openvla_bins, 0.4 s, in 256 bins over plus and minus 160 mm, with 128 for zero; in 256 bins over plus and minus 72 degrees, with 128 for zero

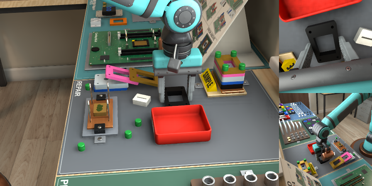R 91 8 883, 3 84 54, -100 6 -4, 58. Camera 506, -3 -84 -55

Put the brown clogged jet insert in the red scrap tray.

127 111 117 128 128 128 167
